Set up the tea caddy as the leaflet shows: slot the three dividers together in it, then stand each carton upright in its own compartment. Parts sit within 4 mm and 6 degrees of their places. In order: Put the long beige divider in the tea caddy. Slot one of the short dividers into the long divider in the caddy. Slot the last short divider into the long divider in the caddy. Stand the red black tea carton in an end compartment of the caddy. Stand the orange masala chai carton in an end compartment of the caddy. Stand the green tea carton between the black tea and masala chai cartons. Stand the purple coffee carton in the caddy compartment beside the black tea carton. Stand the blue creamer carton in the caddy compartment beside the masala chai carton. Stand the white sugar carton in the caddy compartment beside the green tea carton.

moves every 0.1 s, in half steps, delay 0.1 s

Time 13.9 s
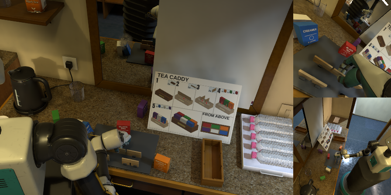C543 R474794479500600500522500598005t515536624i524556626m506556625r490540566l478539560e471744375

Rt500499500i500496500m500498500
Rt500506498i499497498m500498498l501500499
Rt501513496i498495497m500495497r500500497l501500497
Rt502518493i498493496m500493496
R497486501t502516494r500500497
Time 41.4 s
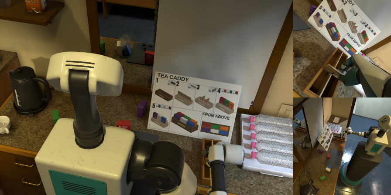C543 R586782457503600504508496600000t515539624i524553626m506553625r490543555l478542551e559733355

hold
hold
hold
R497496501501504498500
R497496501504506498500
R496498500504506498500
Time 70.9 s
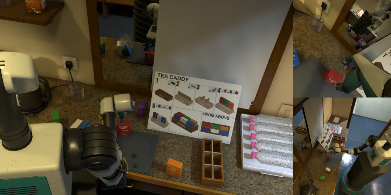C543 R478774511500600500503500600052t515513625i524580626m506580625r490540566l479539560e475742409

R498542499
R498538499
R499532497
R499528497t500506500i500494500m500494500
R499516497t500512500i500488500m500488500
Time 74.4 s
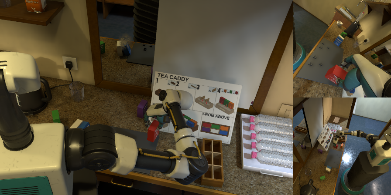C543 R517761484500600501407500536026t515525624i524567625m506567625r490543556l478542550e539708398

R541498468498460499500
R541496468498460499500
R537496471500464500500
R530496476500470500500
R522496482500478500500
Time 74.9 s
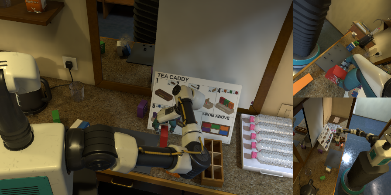C543 R527761476500600501400500503026t515525624i524567625m506567625r490543556l478542550e540705401

R510498490498488499500
hold
hold
hold
B499498498
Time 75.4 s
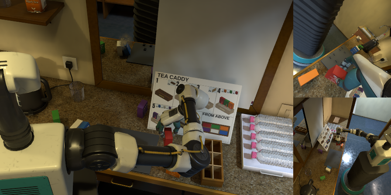C543 R529761475500600500400500495026t515525624i524567625m506567625r490543556l478542550e539706402

B498492492
R499496497 B496483485
B494474477
B491468471
B490464467
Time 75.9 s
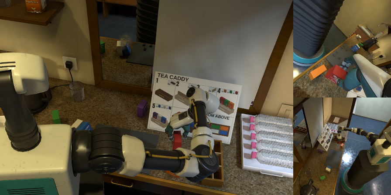C543 R546761467500600500400500502026t515525624i524567625m506567625r490543556l478542550e551706393

B490464467
B491466468
B492470472
B494476478
B496485486
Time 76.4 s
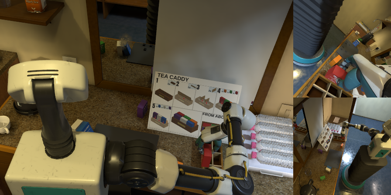C543 R573761450500600500401500512026t515525624i524567625m506567625r490543556l478542550e570705377

hold
hold
hold
hold
hold
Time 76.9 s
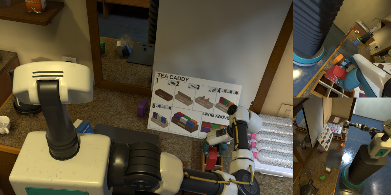C543 R574761449500600500401500513026t515525624i524567625m506567625r490543556l478542550e571706375

hold
hold
hold
hold
R498522499501500498500
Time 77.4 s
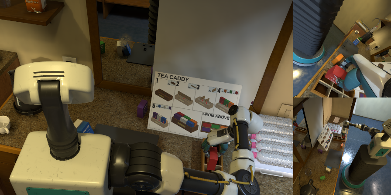C543 R575761449500600500401500514026t515525624i524567625m506567625r490543556l478542550e571706375

R498550499504500498500
R498560499
R498548499
R497526501
hold
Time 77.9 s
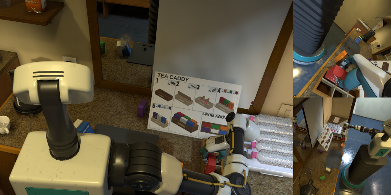C543 R575773449500600501401500514026t515525624i524567625m506567625r490543556l478542550e566713377

hold
hold
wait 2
R499496497
hold
hold
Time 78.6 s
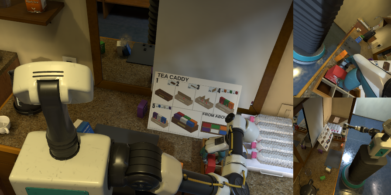C543 R575773449501600502401501514026t515525624i524567625m506567625r490543556l478542550e567712377

hold
R498504499500502500500
R498512499
R498520499
R498522499
R497528498
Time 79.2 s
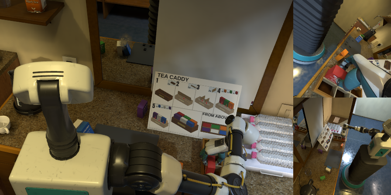C543 R575777449501600501401500514026t515525624i524567625m506567625r490543556l478542550e565715378

R498532499
R497534501
R497530501
R497518498
R498504499
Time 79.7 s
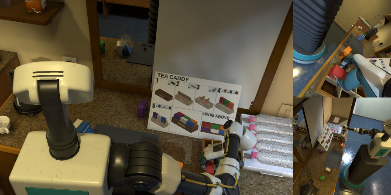C543 R575785449500600501401500514026t515525624i524567625m506567625r490543556l478542550e561719381

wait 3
Rt501509498i499495499m500496499
R498494499t499500500i500499500m500499500
Rt500498500i500502500m500502500
R498490499t500496500i500504500m500504500
R498472499t500493500i500509500m500509500r500499502l500499501
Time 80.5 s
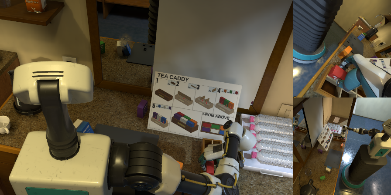C543 R575785449501600501401500514030t515523624i524568625m506568625r490543556l478542550e561718381

R494450499t500499500i500503500m500503500l500500503
R475440504500504500500t500494500i500508500m500507500r500498506l500499503
R447446509500508500500m500505500r500499504l501498505
R417464517500512500500t500491500i500509500m500509500l500499503
R398484522499516502500t500496500i500504500m500504500r500500502
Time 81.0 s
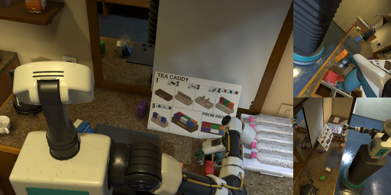C543 R569774450501600501402501518047t515516624i524578625m506578625r490541561l478540555e565715374

R389498525499518502500t500492500i500508500m500508500r500500502l500500502
R391498526499518502500t500496500i500504500m500504500
R389498525499518502500t501491500i500509500m500509500r500500502
R391498526500518500500t501495500i500504500m500504500r500500502l501500502
R395498523500516500500t500491500i500509500m500509500r500500502
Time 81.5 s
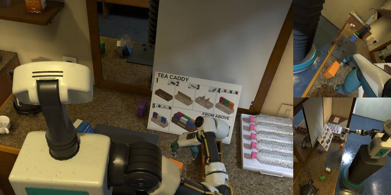C543 R541774456500600500406500533067t515506624i524588626m506588625r490541564l478539557e553728373

R408502521500514500500t500495500i500505500m500505500r500500502
R434514515500510500500t500494500i500505500m500506500l500500501
R461526508500506500500r500499501
R485520503
R496508500
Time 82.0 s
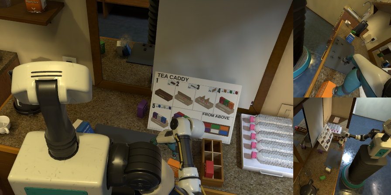C543 R524777460500600500409500542083t515498624i524595626m506596625r490540566l479539559e538738375

hold
hold
hold
R511480493
R528466486
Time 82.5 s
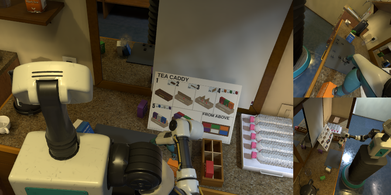C543 R524778460500600500409500542083t515497624i524595626m506596625r490540566l479539559e540737375

R553472475
R564492468
R553516472499502502500
R529526485
R509520496
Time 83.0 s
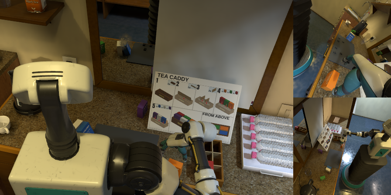C543 R537776454500600500409500542083t515498624i524595626m506596625r490540566l479539559e554727368

R500506500
hold
hold
hold
R497520501
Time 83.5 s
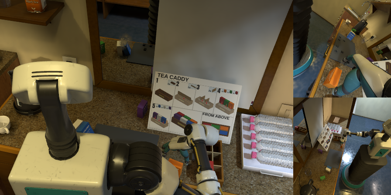C543 R538778454500600500409500542083t515498624i524595626m506596625r490540566l479539559e554727368

R497540501
R495546501
R497536501t500506500i500495500m500494500
R497522501t500512500i500489500m500488500
R500510500i500489500m500488500
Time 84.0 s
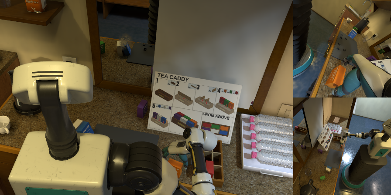C543 R538787454500600500409500542078t515500625i524593626m506593625r490540566l479539559e548732369

Rt500501500i500501500m500499500
Rt500505500i499499500m500498500r500500499l500500499
Rt500512500i499495500m500495499r500500497l500500497
Rt501520498i499489499m500490498l501500497
Rr500500497
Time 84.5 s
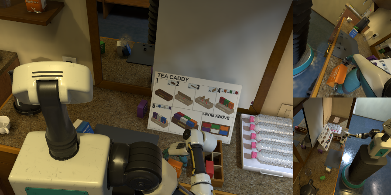C543 R538788454500600500409500542061t515509625i523586626m506586625r490540564l478539558e548732369

R497494501t501519498i500490500m500489499r500500497l501501498
R497476501i500490500l501500498
R498452499r500500497l500500498
R498430499r500500497l500500498
R502414501500502500500
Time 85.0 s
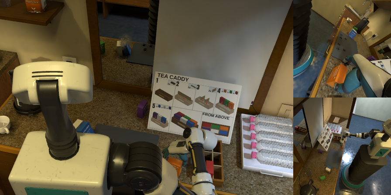C543 R538782454500600500409500542059t515510625i524584626m507584625r490540560l479540554e553729368

R511404509500510500500t501518498r500501497l500501498
R522404517500520500500
R532430525500530500500
R540460532500536500500t501517498i499492499m499491498r499501499l500501499
R541484533500540500500l500501499
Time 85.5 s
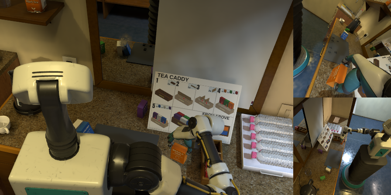C543 R543762458500600500417500556059t515510625i524584626m507584625r491541557l479541552e566715368

R543494534500540500500r499501499
R544498532500540500500m500492499r500502499
R543498534501540498500t500516499
R543498534501540498500
R543496534501540498500t500515499i500493500
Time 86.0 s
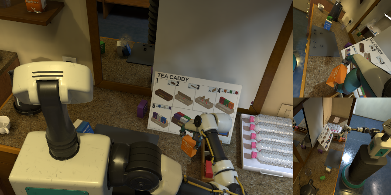C543 R555761467500600500442500581059t515510624i523584625m506584625r490543556l478542551e565716369

R542496531500540500500
R544498532500540500500t501516499
R543498534501540498500
R541498533501538498500
R541496533501540498500t501517499i499492500
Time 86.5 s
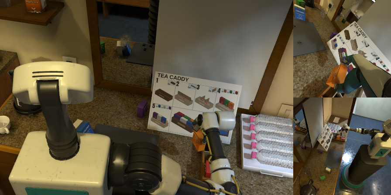C543 R567761475500600500474500597059t515510625i524584625m507584625r490543556l478542551e561720374

R544496532501540498500
R540496530501538498500t501518498
R537496528501534498500t501519498m500491499
R528496523501528498500i500491499m500490498
R521496516500520500500
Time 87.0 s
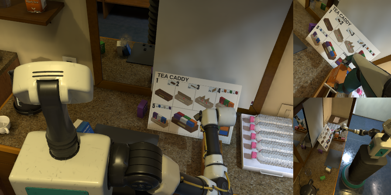C543 R577761483500600500506500600059t515510625i523584626m507584625r490543556l478542551e556723383

R509496508498512499500
hold
R498496499501500498500
R498496499t501517498i499492500m499491499
Rm499492499
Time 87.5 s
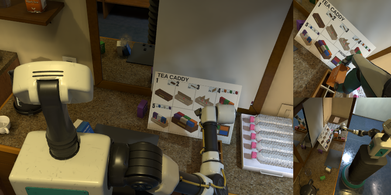C543 R580761484500600500513500599059t515510625i524584625m507584625r490543556l478542551e555724384

Rt501516498i499493500
R498510499
R497534501499500497500
R496552500498502496500
R496552500
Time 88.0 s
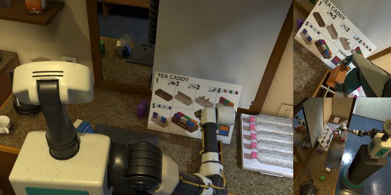C543 R580766485501600499513500599059t515510624i523584625m506584625r490543556l478542551e552726385

R498538499
R498518499
hold
hold
R499500497503498499500
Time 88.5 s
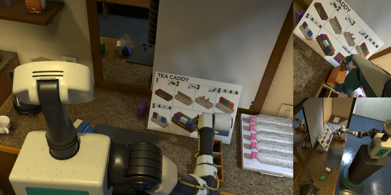C543 R580773485502600499514501599059t515510624i523584625m506584625r490543556l478542551e549728386

R499508497503496499500
R499512497502498501500
R497514498
R497518498
R498524499
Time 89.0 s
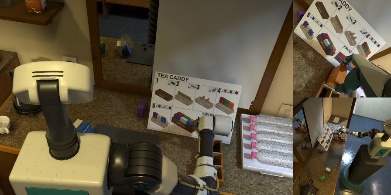C543 R580777484501600500513500599059t515510624i523584625m506584625r490543556l478542551e549729385

R498528499
R497528501
R498528499
R498524499
R498514499t500515499
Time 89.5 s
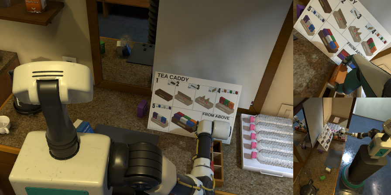C543 R580785484501600500513500599059t515510624i523584625m506584625r490543556l478542551e546730387

hold
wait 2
Rt500508500i500496500m500496500
R498494499t501500500i500501500m500499500
Rt500498500i500502500m500502500
R498490499t500496500i500504500m500504500
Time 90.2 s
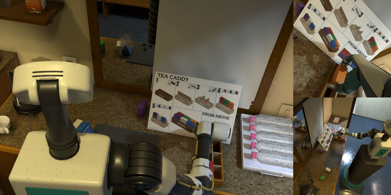C543 R580785485501600500513500599062t515508624i523585626m506585626r490543556l478542551e545731387

R498470499t500492500i500509500m500509500r500499502l500499501
R494450499500498500500t500497500i500503500m500503500l500498504
R477440501500490500500t500496500i500503500m500504500r500498506l500499503
R455446502500480500500t500501500i500501500m500500499r500498509l501498507
R434464506500470500500i501500500r500499505l501499503
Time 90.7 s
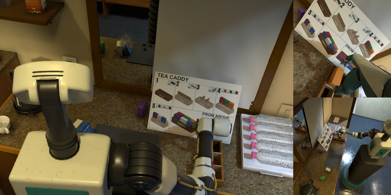C543 R577776485501600501508499600074t515502625i523591626m506591626r490541560l478540554e548729385

R422484508500464500500t500501500i500501500r500500504l501499504
R414496509499460502500t500505500i500497500m500497500r500500501
R414498509499460502500t500502500i500497500r500500502l500500502
R414498509500462500500t500505500i500498500r500500501
R414496509500462500500t500501500i500498500m500498501
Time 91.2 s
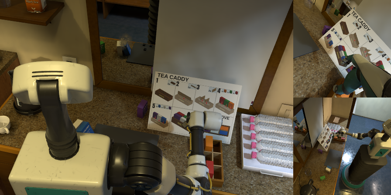C543 R557774487501600500476500597069t515505625i524589626m506589625r490540566l479539559e541733388

R414496509498462499500t500505500m500498500r500500499
R414496509499460502500t499500500i500497500m500498500r499500500
R414496509499460502500t500505500i500498500m500498500r500500499
R414498509499462502500t499500500i500497500r500500501
R414496509500462500500t500504500i500499500m500498500r501500500
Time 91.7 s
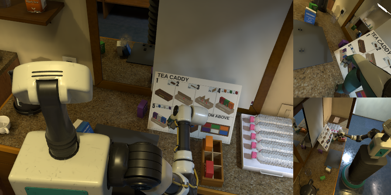C543 R536774490501600500445500583062t515509625i524587626m506586625r490540566l479539560e530736396

R415498507500462500500t500499500i500498500
R415496507500460500500t500504500m500498500r500500499
R415498507499462502500t500500499i500497500m500498500r499500500
R414496509499462502500t500505500i500499500m500497500l500500499
R416496510500462500500t500499500i500497500l501500500
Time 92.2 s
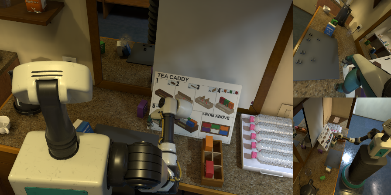C543 R515774492500600500420500560057t515512624i524584626m506584625r490540566l479539560e516736405

R414496509500462500500t500504500i500498500m500498500
R415496507500462500500t500499500i500500499m501500500
R420496507500464500500t500505500i500499500m500498500r500500499l500500499
R427496507500466500500t500501500m500499500r501500500l499500500
R440496505500472500500t500499500i500498500l500501500
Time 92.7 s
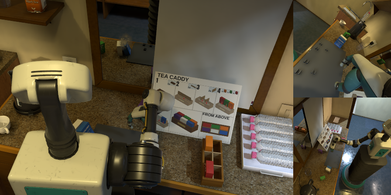C543 R494774495500600500405500531052t515515624i524582625m506581625r490540566l479539559e501732414

R457496503500480500500r500500501l500500501
R477496501500490500500i500499500
hold
hold
B500500501
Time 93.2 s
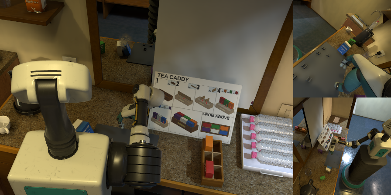C543 R487774496500600500402500519052t515513624i524580625m506581625r490540566l478539560e498730417

B504502508
B510505520
B516509535
B522513549
B528517560
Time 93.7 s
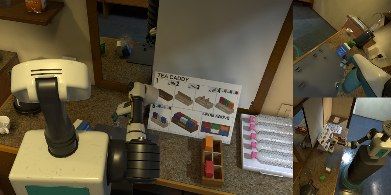C543 R475773502500600500401500512052t515513624i524580625m506581625r490540566l478539560e489730427

B531519568
B533520573
B534521576
B533520573
B530519569
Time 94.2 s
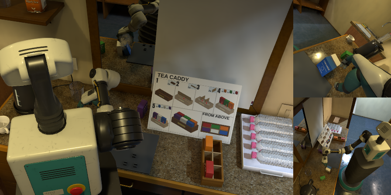C543 R428774520500600500401500486052t515513624i524580625m506581625r490540566l478539560e461730451

B527516561
R501496494 B522513549
B516509536
B510506522
hold
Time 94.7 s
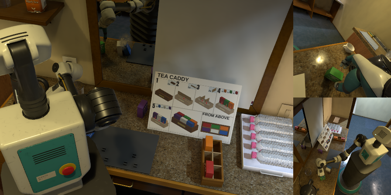C543 R393774524500600500405500468052t515513624i524580625m506581625r490540566l478539560e442730461

hold
hold
hold
hold
hold
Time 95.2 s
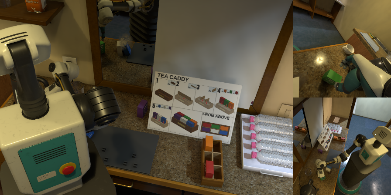C543 R393774524500600500405500468052t515513624i524580625m506581625r490540566l478539560e441730462

hold
hold
hold
hold
R499518497
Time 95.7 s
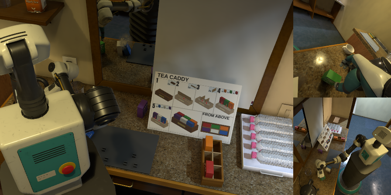C543 R393774524500600500405500468052t515513624i524580625m506581625r490540566l478539560e441730461

R497540498
R498552499
R498546499
R499538497
R499530497t500506500i500494500m500494500
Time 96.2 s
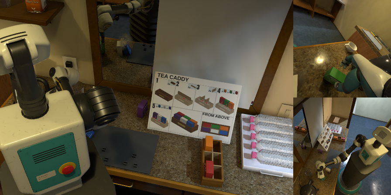C543 R392784524500600500405500468052t515513624i524580625m506581625r490540566l478539560e441730462

R499518497t500512500i500488500m500488500
Rt500512500i500488500m500488500
R499498497t500510500i500495500m500493500
Rt500503500i500495500m500495500
Rt500501499i500497499m500498499
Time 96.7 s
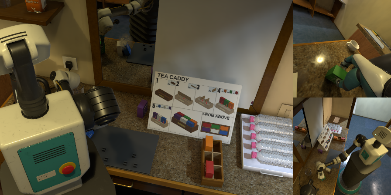C543 R392788524500600500405500468030t515525625i524570626m506569626r490540566l478539560e441730462

Rt501508498i499494499m500495498r500500498l501500498
Rt502517496i499492498m500493497r500500497l501500497
R499494497t502518495
R499476497t502519495i499491498m500492498r500500497l501500497
R499452497t501518495i499490497m499491497r500500497
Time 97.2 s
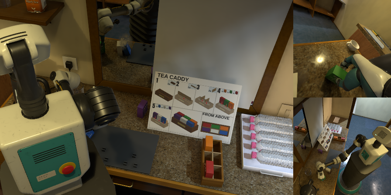C543 R392787524500600500405500468027t515526624i524567625m506568625r490540564l479539557e442730462

R498430499l501500497
R499416497r500500497
R503400499500502500500
R509396500500508500500i499490498m500491497r500501497l500500498
R529424505498520499500
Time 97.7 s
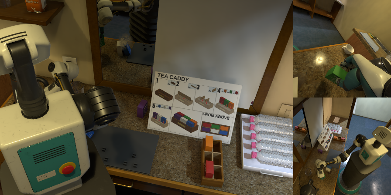C543 R393768524500600501405500469026t515526624i524567625m506567625r490540560l479539554e441730462

R550462510498530499500
R562490512498538499500r500501498l500501499
R561496514500540500500
R559498513500538500500
R559498513500538500500r499501499l500501499
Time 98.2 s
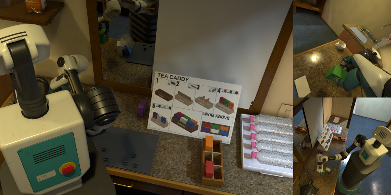C543 R406761528500600500400500497026t515526624i524567626m506567625r490541557l479540552e455735459

R559498513500540500500
R559498513500540500500
R559496513500538500500
R559496513500538500500
R561496514501540498500
